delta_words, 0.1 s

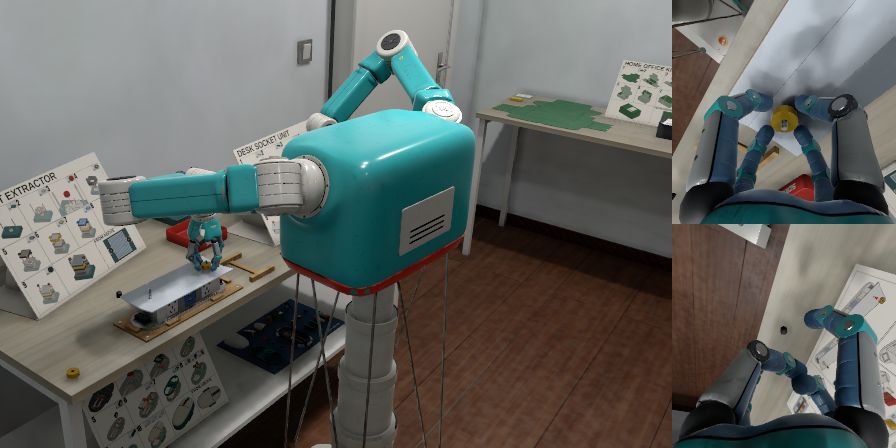R -13 766 1841, 0 100 0, -48 0 87, 0, tips 0 18 98, 33 0 123, 0 19 87, -33 0 123. L -289 829 1556, 2 100 0, -66 1 -75, 33, tips 0 23 123, 23 0 123, 0 -23 123, -23 0 123. Base. Camera 912, 2 41 91, 100 -4 0

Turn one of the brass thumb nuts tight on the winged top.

R right 0t500504491i500500500m500500504r500500500 L right 0 cw 1 close 8t500496500i495500500m500505500r505500500 B500500500
